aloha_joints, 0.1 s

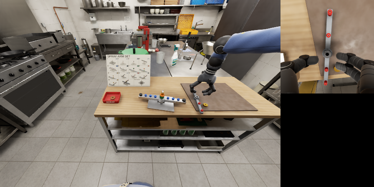R joints 127 47 -134 104 -69 20 -124, 756 -390 925, 0 1 -100, -8 -100 -1, 46, tips 0 -35 158, 15 33 160, -15 34 160. Torso joints 585. Base. Camera 141 3 1409, 75 9 -65, 12 -99 -1
[2.209, 0.812, -2.333, 1.810, -1.209, 0.348, -2.165, 0.30, 0.000, -0.035, 0.158, 0.015, 0.033, 0.160, -0.015, 0.034, 0.160, 0.585, 0.000, 0.000, 0.000]

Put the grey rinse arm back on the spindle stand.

[2.206, 0.811, -2.334, 1.811, -1.208, 0.342, -2.167, 0.30, 0.000, -0.035, 0.158, 0.015, 0.033, 0.160, -0.015, 0.033, 0.160, 0.585, 0.000, 0.000, 0.000]
